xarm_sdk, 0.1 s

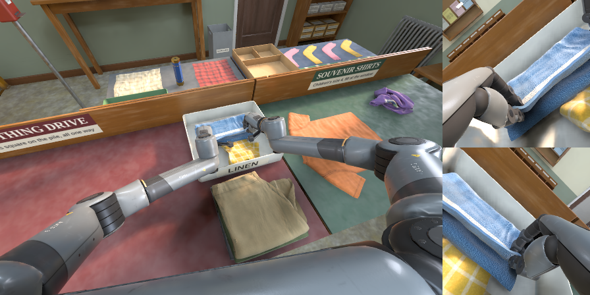R 681 -220 50, 27 3 -96, 93 25 27, 0, tips 17 42 121, 24 56 124, 6 55 124, -13 51 121. L 644 -22 41, 26 -1 -97, -96 -9 -26, 0, tips 15 -40 124, 24 -51 125, 6 -53 126, -13 -48 121. Base. Head -8 53. Camera 124 -11 674, 60 -8 -80, -14 -99 0
right.set_servo_cartesian([681.3, -220.4, 50.2, 164.4, 2.3, 104.6])
right.set_gripper_position(0)
right.move_thumb(17.2, 42.3, 121.4)
right.move_index(24.3, 55.9, 124.1)
right.move_middle(5.6, 55.0, 123.7)
right.move_ring(-12.9, 51.3, 121.4)
left.set_servo_cartesian([644.5, -22.4, 41.2, -165.1, -1.8, -85.4])
left.set_gripper_position(0)
left.move_thumb(14.8, -39.6, 124.2)
left.move_index(23.8, -51.5, 125.2)
left.move_middle(5.6, -52.6, 125.5)
left.move_ring(-12.7, -48.4, 121.3)
base.move(0.0, 0.0, 0.0)
head.move(-8.1, 52.9)

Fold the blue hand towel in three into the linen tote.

right.set_servo_cartesian([679.4, -220.9, 49.9, 164.4, 2.3, 104.6])
right.set_gripper_position(47)
right.move_thumb(17.2, 35.2, 122.9)
right.move_index(24.3, 59.4, 124.5)
right.move_middle(5.6, 60.0, 124.2)
right.move_ring(-14.0, 58.6, 121.3)
left.set_servo_cartesian([642.2, -22.0, 41.6, -165.1, -1.7, -85.4])
left.move_thumb(16.8, -40.6, 122.7)
left.move_index(23.8, -54.5, 124.7)
left.move_middle(5.6, -54.6, 124.0)
left.move_ring(-13.2, -55.4, 121.3)
head.move(-8.2, 52.9)
